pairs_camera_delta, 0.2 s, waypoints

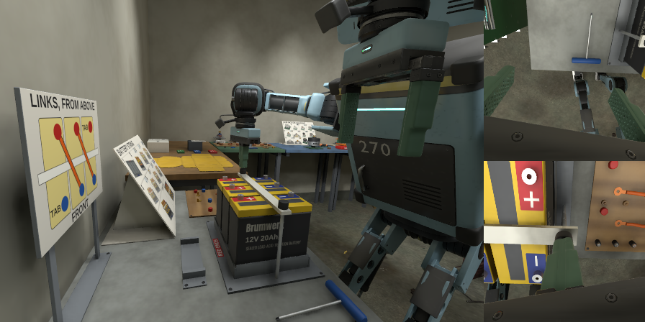R 4 10 753, -5 98 19, -52 -19 83, 0. L 168 -28 292, -4 98 19, -11 -19 98, 110. Base. Camera 352, 5 -98 -19

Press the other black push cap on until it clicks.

R: position x=+0 y=+9 z=+2 rotation rx=+0.0 ry=+0.0 rz=-0.1 | L: position x=+0 y=+0 z=+1 | base forward=+0 left=+1 turn_left=+0.0
